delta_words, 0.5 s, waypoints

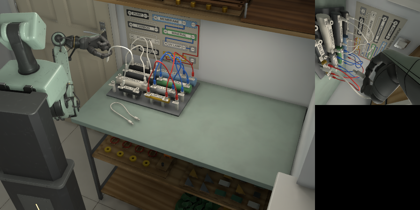R -283 935 1508, 81 31 -50, 52 0 85, 0, tips 25 46 130, 28 63 131, 8 54 76, -14 52 67. Base. Camera 1249, -3 65 76, 100 4 0

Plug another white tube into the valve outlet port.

R right 0t499512493i499489493m500500500r500500500 B500500500
